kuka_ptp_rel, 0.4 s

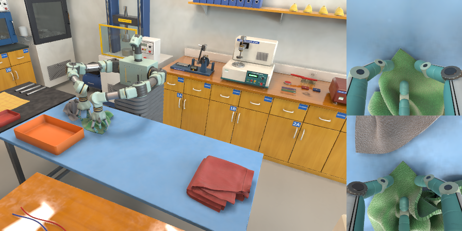R joints 98 27 -104 92 -112 95 70, 531 -130 20, -1 0 -100, -82 58 0, 43, tips 0 -29 147, 25 14 147, -26 15 147. L joints 95 11 -104 68 -110 96 11, 588 52 17, 0 0 -100, 97 -26 0, 41, tips 0 29 146, 24 -14 146, -25 -14 147. Torso joints 247. Base. Camera 1631 1059 940, -79 -35 -50, -44 90 5

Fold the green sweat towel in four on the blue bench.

R: PTP_REL {A1 -0.22, A2 0.04, A3 -0.05, A4 0.00, A5 -0.12, A6 -0.18, A7 0.07}
R: GRIP(39.4)
R: SET_thumb({thumb_x 0.0, thumb_y 3.0, thumb_z -0.1})
R: SET_index({index_x -2.5, index_y -0.9, index_z -0.1})
R: SET_middle({middle_x 3.6, middle_y -2.8, middle_z -0.2})
L: PTP_REL {A1 -0.05, A2 -0.07, A3 -0.01, A4 -0.10, A5 0.00, A6 -0.03, A7 -0.01}
L: GRIP(39.2)
L: SET_thumb({thumb_x 0.0, thumb_y -2.6, thumb_z 0.3})
L: SET_index({index_x -1.9, index_y 1.1, index_z 1.0})
L: SET_middle({middle_x 3.4, middle_y 0.3, middle_z -0.8})
